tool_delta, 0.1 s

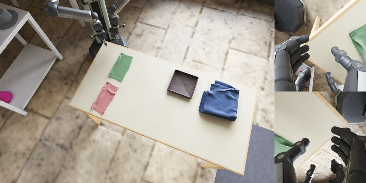R -342 1338 1035, 8 100 4, -38 -1 93, 48, tips 0 -33 145, 23 32 147, 0 32 147, -23 32 147. L -244 1337 1077, -8 100 -3, 38 0 -92, 48, tips 0 33 145, 23 -32 146, 0 -32 146, -23 -32 147. Base. Camera 1443, -3 93 38, 100 3 0

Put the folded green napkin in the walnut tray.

R497499501500500500501t500500500i500499500m500500500r500499500 L503501501500500500501t500500500i500501500m500501500r500501500 B512526476
